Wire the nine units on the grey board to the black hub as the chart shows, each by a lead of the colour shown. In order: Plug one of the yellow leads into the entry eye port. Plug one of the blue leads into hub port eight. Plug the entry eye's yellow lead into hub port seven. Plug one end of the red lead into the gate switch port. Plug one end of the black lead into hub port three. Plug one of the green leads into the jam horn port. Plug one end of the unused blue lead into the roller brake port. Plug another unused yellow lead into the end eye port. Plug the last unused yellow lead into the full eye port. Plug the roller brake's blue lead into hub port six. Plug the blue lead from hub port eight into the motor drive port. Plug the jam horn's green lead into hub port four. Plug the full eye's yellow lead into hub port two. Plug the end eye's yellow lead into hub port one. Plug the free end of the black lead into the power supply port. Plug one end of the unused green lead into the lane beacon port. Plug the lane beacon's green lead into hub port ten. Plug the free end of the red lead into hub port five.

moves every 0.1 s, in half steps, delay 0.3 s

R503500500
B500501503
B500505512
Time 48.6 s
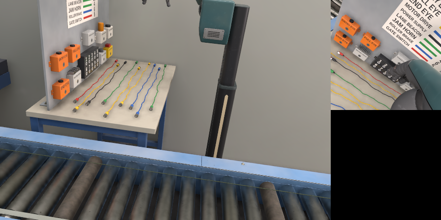C525 R494535620500600501401500513096t515488623i521606624m504606625r487607622l472604602e523474699

B501510524
B501515537
B501520548
B501524558
B501527566
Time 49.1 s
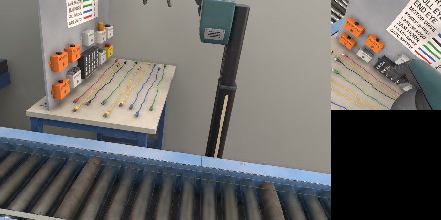C525 R496535612500600500400500507096t515488623i521606624m504606625r487607622l472604602e520475692

B500530573
B500532578
B500533581
B500532581
B500532580
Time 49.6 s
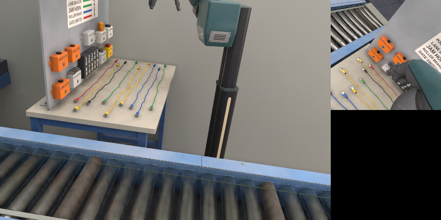C525 R509535579500600500401500483096t515488623i521606624m504606625r487607622l472604602e513474662

B500531577
B500529572
B501526565
B501523556
B501519546
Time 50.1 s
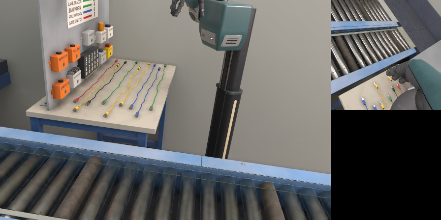C525 R533535545499600500410500456096t515488623i521606624m504606625r487607622l472604602e514474627

B500514535
B501509523
B500504511
hold
hold
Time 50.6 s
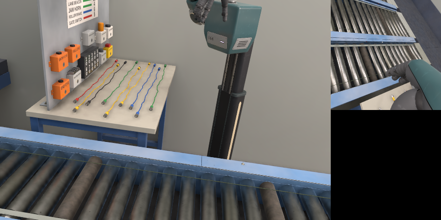C525 R551535529499600500418500442096t515488623i521606624m504606625r487607622l472604602e518474607

hold
hold
R504500498
hold
hold
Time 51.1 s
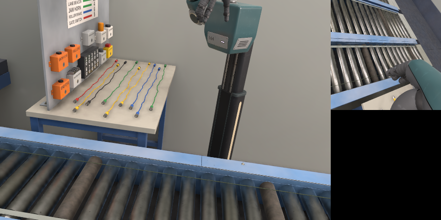C525 R551535530500600500418500442096t515488623i521606624m504606625r487607622l472604602e518475607

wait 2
Ri498500500m500487500r500495501
Ri496500500m500461491r500472499l501485506
Ri495500500m501444468r501440477l505454502
Rm502454454r502442452l507437477
Ri498500500m502477460r505467448l506453454
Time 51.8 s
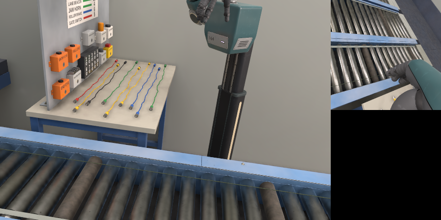C525 R551535529499600500419500442095t515488623i519606624m504590624r487597623l472601604e519475607

Rm501494479r503492468l504482458
Rr500499492
Rr500500498l501500496
Rr499501498l501500497
R503502500500500497500
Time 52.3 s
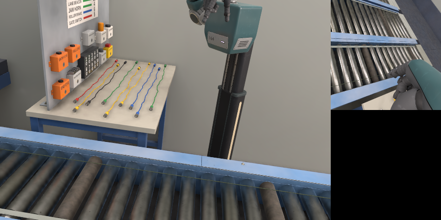C525 R551535529499600500418500442072t515488623i516605624m506544575r491540568l478539562e519475607

R503506500497502490500r500500498l500500499
R503512500497502480500l500500499
R504518501495504471500
R506522499494506462500l500501500
R507524500492508454500
R507526500491510446500
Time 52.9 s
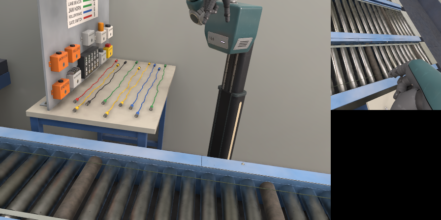C525 R552537529509600499418507443072t515488623i515605624m506543575r490540566l479538560e513477607

R509526502492514438500
R508522503492520431500
R506520505495524424500
R502518507496528419500
R497514508500532414500
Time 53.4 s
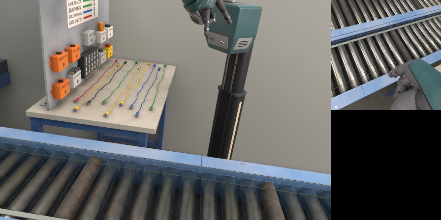C525 R554543528552584489424540449072t515488623i515606624m506543575r490540566l479539560e493491612

R488508509502538411500
R477508510506540409500
R467508513508542408500
R457512513512546406500
R448516516515548408500
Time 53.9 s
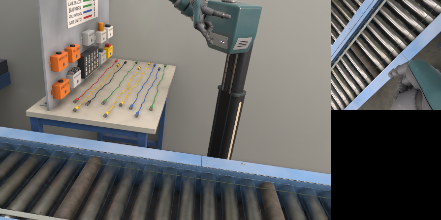C525 R554545529590527465461586466072t515488623i515606624m506543575r490540566l479539560e473517625

R438522518516548409500e485616589
R432528523518546411500
R428538528518546413500
R427546533519546419500
R429550537520544425500
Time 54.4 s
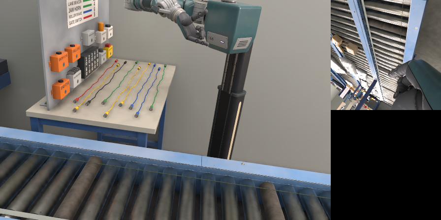C525 R539546532562465430529593479072t515488623i515606624m506543575r490540566l479539560e467546647

R434554540519542432500
R440554542517540438500
R450554542515538444500
R457552543513534450500e533526565
R465546539512528458500e528514559
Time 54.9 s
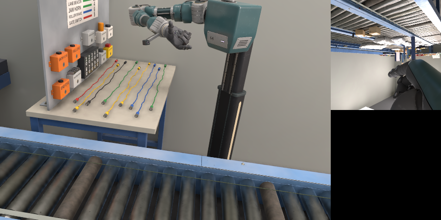C525 R517558541499457410575560471072t515488623i515606624m506543575r490540566l479539560e474561670

R473540535511524466500e525508547
R481530528509520474500e521504539
R487522520506514482500e517502528
R493514512504508488500
R499508504502504494500
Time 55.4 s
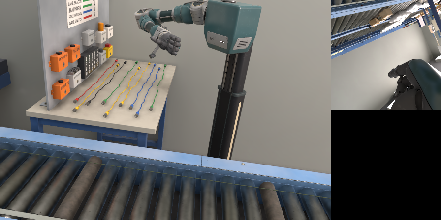C525 R505571552461476411583532455072t515488623i515606624m506543575r490540566l479539560e481565683

hold
hold
hold
hold
R506496499
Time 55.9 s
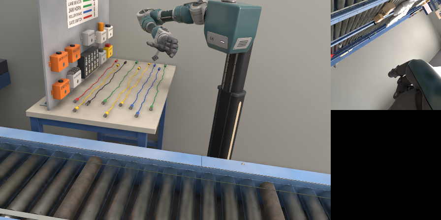C525 R503574554455481413583527451072t515488623i515606624m506543575r490540566l479539560e482565685

R508496499
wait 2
R504498498
R502498497500502500500
R495498494499504492500
R484496488499510479500
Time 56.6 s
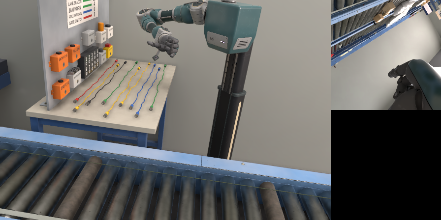C525 R504574554455481413583527451072t515488623i515606624m506543575r490540566l479539560e481564685

R468494483497518465500
R454494478493526450500
R443496476489530436500
R433500476485536423500
R423506479481540410500
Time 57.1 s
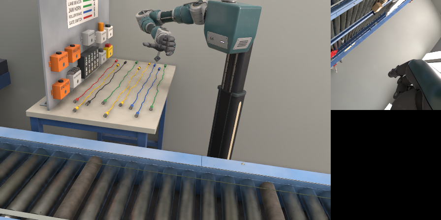C525 R496574551441491420580505441072t515488623i515606624m506543575r490540566l479539560e481568681

R418514483475546401500e505550466
R414524490470550394500e509552464
R417536497464554389500e514558465
R422548506461558387500
R431558515459562388500
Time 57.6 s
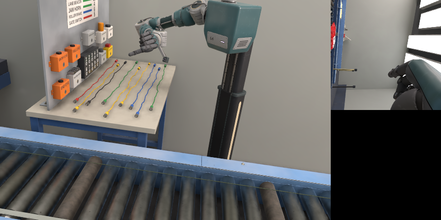C525 R475578547427536443531442424072t515488623i515606624m506543575r490540566l479539560e482580673

R440566522458564393500e530562467
R451574528459566398500e532556471
R465576533463566406500e532552474
R479576534467562417500e534548475
R490570533473558429500e533542480
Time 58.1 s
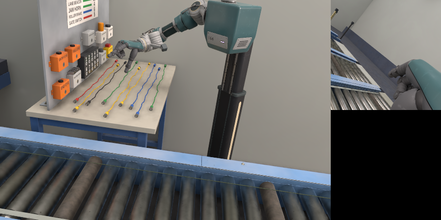C525 R458595552459578452430440461072t515488623i515606624m506543575r490540566l479539560e488596664

R497560530479550441500e529534482
R501548526485542453500e523526487
R503536520490530467500e516518489
R504520511495518481500e509510494
R505508504
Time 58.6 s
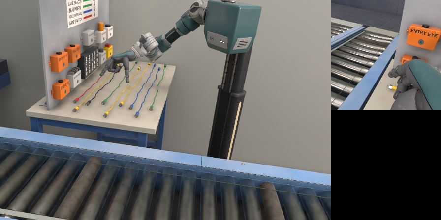C525 R455612559486583446401491512072t515488623i515606624m506543575r490540566l479539560e496606660

hold
hold
hold
hold
hold
R502500501
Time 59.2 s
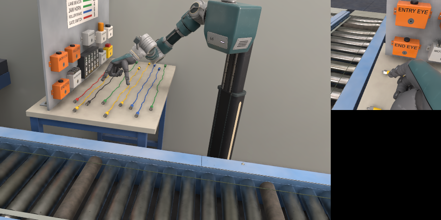C525 R455615561489583445402500520072t515488623i515606624m506543575r490540566l479539560e498607659

hold
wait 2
R482504501502498497500t500505501i500496501
R458512503504494495500t500510502i500490502
R431524505503490492500t500512501i500488501
R417538507504488491500t500511500i500487496
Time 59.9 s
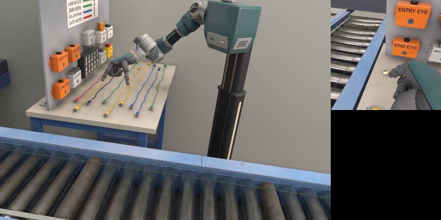C525 R454616561490583445402501520070t515489623i515604624m506543575r490540566l479539560e497607659

R413550509505490494500t500510494i500489491
R416556509501492498500t500511488i500488484
R420562509498496503500t501512483i501489486e493492500
R423566512496498505500t501510487i501490492
R429572511497498508500t501511493i501490498
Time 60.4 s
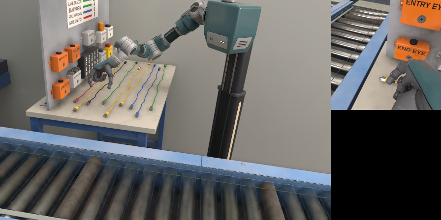C525 R433626563499585448401506511040t515508620i516583616m506543575r490540566l479539560e493603660

R437574507496500509500t500510497i500495499
R452566504496502509500t500504499i501494499
R470550503
R487526500t500499500i500497500
R498508499t500501500
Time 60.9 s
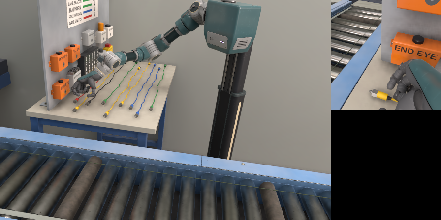C525 R415644565495583445401501510018t517524606i517570607m506543575r490540566l479539560e493604656

Rt501503500
Rt501504500
R503500500t500506498i501493497m500500499r500500499l500500499
R498506493500510500500t500502500i500499500m500500499r499500500
R493514487500522500500t500507497i501492497m500500498r500500499l500500498
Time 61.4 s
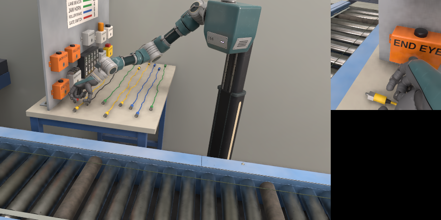C525 R413648565494583444401500511015t517525606i517567608m506543575r490540566l479539560e493605655

R492518481502528501500t500499501i499503502m500500501r500500501l501500500
R492518481502526501500
R496520489500516500500i499505502
R502522497
R506520502
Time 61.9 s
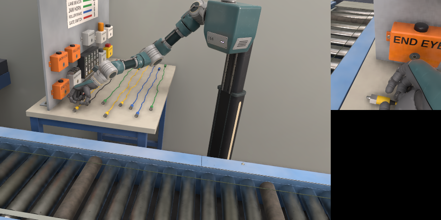C525 R410651562485583446404500527010t517529606i518565608m506543574r490540566l479539559e496608646

R508516499
R507512498
R506510499
hold
hold
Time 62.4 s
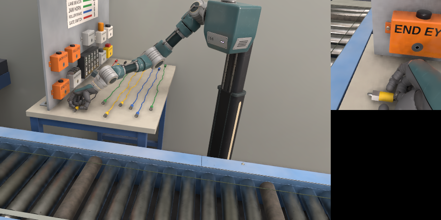C525 R410656562484583447404501529013t517528606i517567608m506543575r490540566l479539559e497609643

R503504500l500500501
hold
Ri500499500l499500501
R502500501t501505500i501495500
R500496500e493494502
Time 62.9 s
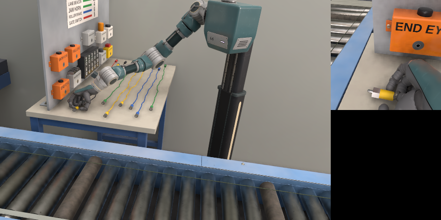C525 R411657562484583447404500529013t517528606i517567608m506543574r490540566l479539560e497610643

Rt500504500i500495500e493494502
R500496500499500502500i501495500l501500500
Rt500501500i501495500
Rt500502500i500497500
Rt500501499i500496498m500500499r500500499l500500499
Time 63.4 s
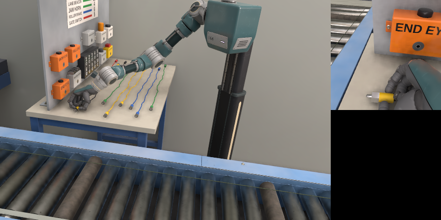C525 R410657562484583447404500530005t518532606i518561608m506543574r490540566l478539560e497609643

Rt501507497i501492496m500500497r500500497l500500498
Rt501511494i502488493l500500497
Rt501512494i502488493m500500497r500500497
Rt501512494m500500497r500500497l501501497
Rt500510495i502490495m500500497r500500497
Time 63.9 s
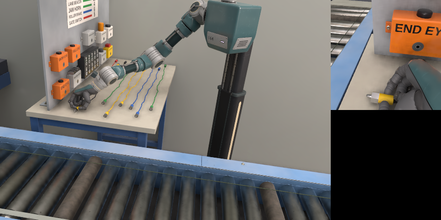C525 R410656562484583447404500530003t518533606i518557608m506543572r490540564l479539558e497609643

Rt500506497i501493497m500500497r500500497l501501498
Rt500505497i501494497m500500497r500500497l500500498
Rm500500497l500500498
R506488499t500509495i502490494m500500497r500501498l500500498
R513472500t501514492i503486491m500501498l500501499
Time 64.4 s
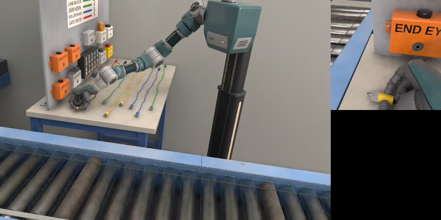C525 R410656562484583447404500530002t518533607i518558608m506543567r490540560l479540554e497609643

R520450500497508500500t501515491i503485490m500501498r500501499l500501499
R530430500492520504500t501516491i503484490r499501499l500501499
R536416499488530506500t501517490i503483489m500501499e516514505
R537412501486534505500t502521488i504480486m500501499r500501499l500501499
R536414499483534502500t502523485i504477483r500501499
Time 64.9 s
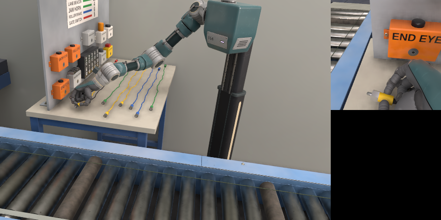C525 R413647562479581446407500536003t518533606i519558608m506544564r490541558l478541552e498610646

R534418501483534499500t503526482i506475480
R533422500484536498500t503529479i507473477r500501499
R530426500485536496500t504531476i508472474e503502460
R530430500485534493500e500498457
R529432502484534491500e499494452
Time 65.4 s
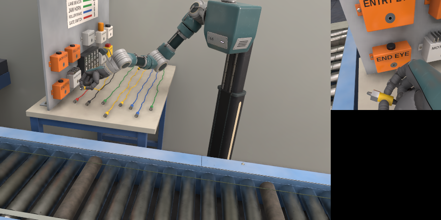C525 R421626562462573444421506562003t519534607i518557609m506545563r490542556l478542551e503614642

R528434499486534489500i508470473e497492445
R527438501487534487500
R522440501487532487500
R516442505488532486500
R503456510488532486500t503527478i508471474
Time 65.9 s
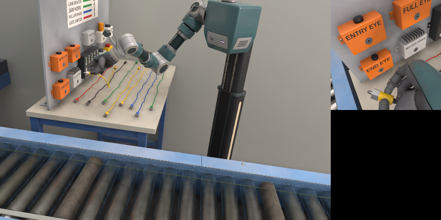C525 R428609563451570448445521580002t519535607i518559609m506545563r490543556l478542551e503613629

R485478513487534485500t502524482i506473478m500500499r499501499l500500499
R469498514489534484500t502522484i506475480
R459508511491532483500t501518488i505478484m500500498
R457514507491532486500t501514491i504482488r500501499
R458518506491532486500m500501500e477464470
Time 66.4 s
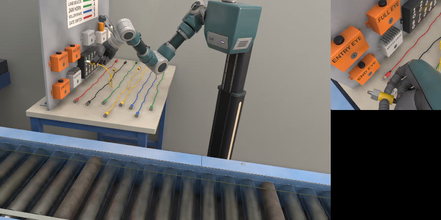C525 R426600566446571455474537589002t519535607i518559609m506545562r490543555l478542550e500607617

R458518506492532484500m500500501
R455516506492532484500t501516490i504482487r500500501
R462516504494524488500
R470512503496512495500t502520488i505479485l501500501
R480508503
